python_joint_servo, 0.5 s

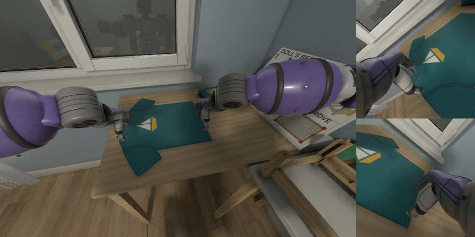R joints 137 57 -111 122 54 -65 76, 536 -185 841, 0 0 -100, 100 0 0, 70, tips 15 4 124, 21 88 126, 4 89 125, -12 89 122. L joints 125 48 -96 120 51 -75 79, 538 125 842, 0 0 -100, -100 1 0, 50, tips 15 -15 124, 21 -79 126, 4 -79 125, -12 -80 122. Torso joints 298. Base. Head -12 42. Camera 201 -17 1186, 72 -15 -67, -20 -98 0
right.servo_j([2.391, 0.990, -1.930, 2.121, 0.938, -1.130, 1.326])
right.gripper.move(0.070)
right.move_thumb(0.015, 0.004, 0.124)
right.move_index(0.021, 0.088, 0.126)
right.move_middle(0.004, 0.089, 0.125)
right.move_ring(-0.012, 0.089, 0.122)
left.servo_j([2.185, 0.838, -1.681, 2.100, 0.887, -1.308, 1.375])
left.gripper.move(0.050)
left.move_thumb(0.015, -0.015, 0.124)
left.move_index(0.021, -0.079, 0.126)
left.move_middle(0.004, -0.079, 0.125)
left.move_ring(-0.012, -0.080, 0.122)
torso.move(0.298)
base.move(0.000, 0.000, 0.000)
head.move(-0.201, 0.740)

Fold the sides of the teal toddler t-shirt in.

right.servo_j([2.339, 0.984, -1.940, 2.112, 0.874, -1.108, 1.355])
right.gripper.move(0.051)
right.move_thumb(0.015, 0.014, 0.124)
right.move_index(0.021, 0.080, 0.126)
right.move_middle(0.004, 0.080, 0.125)
right.move_ring(-0.012, 0.080, 0.122)
left.servo_j([2.138, 0.834, -1.696, 2.088, 0.828, -1.281, 1.389])
